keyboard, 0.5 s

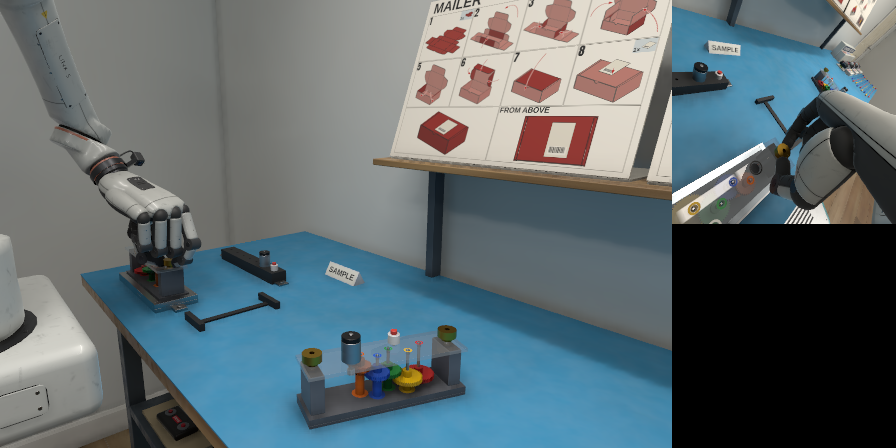R -317 289 872, 7 100 -2, 93 -8 -37, 6, tips 23 47 153, 25 85 156, 9 64 89, -14 61 79, -31 60 72. Base. Camera 361, 0 23 97, 100 1 0

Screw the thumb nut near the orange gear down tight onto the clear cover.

> r1 s1 e3 x6 thumb -5 -14 5 index -3 13 7
